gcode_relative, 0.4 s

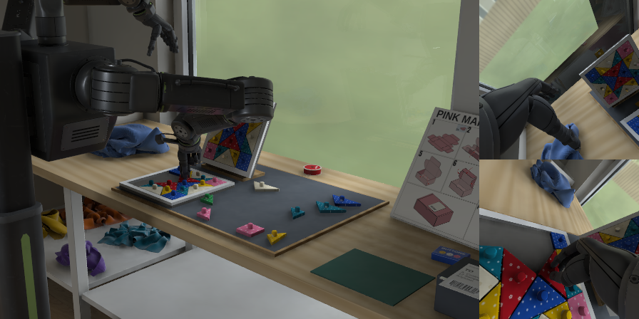R 446 22 41, 0 0 -100, 66 75 0, 6, tips 13 30 105, 21 48 105, 5 49 106, -8 35 50, -18 34 45. L 529 210 364, 0 0 -100, -100 0 0, 81, tips 13 10 103, 18 -89 104, 3 -90 105, -11 -90 102, -24 -88 86. Base. Camera -681 -1322 624, 68 68 -29, 71 -71 0

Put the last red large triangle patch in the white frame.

T1 G91 G1 X0.3 Y-0.5 Z-1.9 A0.0 B0.0 C0.0 S10.9
T1 M100 (thumb) 0.2 -10.7 2.6
T1 M100 (index) 0.7 5.8 1.3
T1 M100 (middle) -0.4 7.8 2.2
